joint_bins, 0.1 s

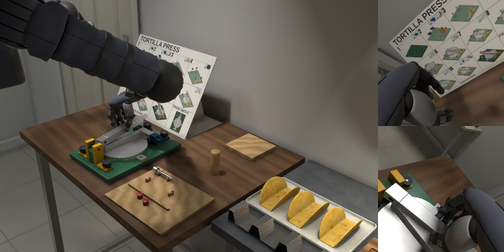R joints 58 18 -87 76 100 -57 -70, 441 35 91, -3 3 -100, -41 91 4, 18, tips 15 30 124, 21 64 126, 4 62 126, -13 60 122, -28 60 109. L joints 73 62 -94 119 37 -65 77, 511 249 222, 0 0 -100, -100 -8 0, 15, tips 15 -26 125, 15 -68 125, 6 -44 74, -10 -40 66, -21 -39 59. Torso joints 920. Base. Camera -185 -988 699, 59 66 -46, 75 -66 0

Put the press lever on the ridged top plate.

128 129 128 130 126 131 133 9 128 128 128 128 128 128 128 128 128 128 128 128 128 128 128 128 128 128 128 128 128 128 39 128 128 128 128 128 128 128 128 128 128 128 128 128 128 128 128 128 128 128
